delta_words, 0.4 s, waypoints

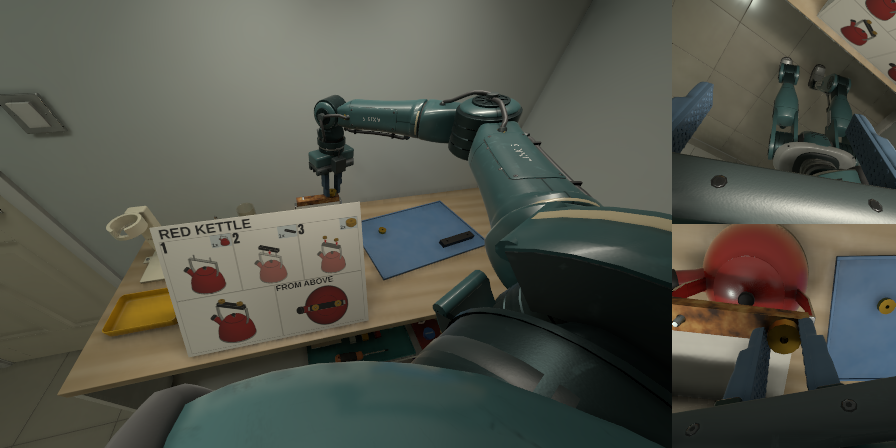R -12 369 539, -1 100 -1, 84 1 54, 25. L -363 66 66, 0 100 0, 82 0 57, 110. Base. Head -34 43. Camera 565, 0 68 73, 100 0 0

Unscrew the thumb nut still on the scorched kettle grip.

R right 0 cw 1 open 15 L right 0
